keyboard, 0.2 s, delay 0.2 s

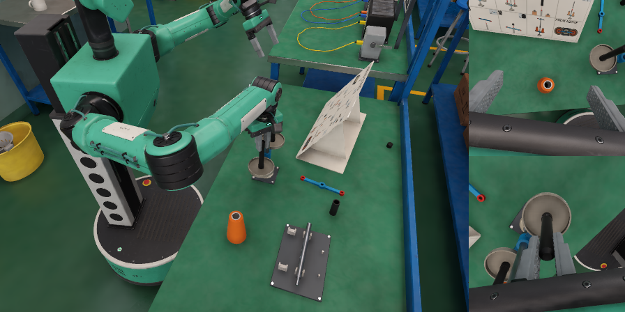R 75 703 743, 0 100 -1, -87 -1 -49, 17. L 114 549 1115, 44 86 -27, -53 1 -85, 108. Base. Camera 921, -2 71 70, 100 2 0

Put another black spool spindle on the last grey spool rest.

R> a1 s1 e11 x3
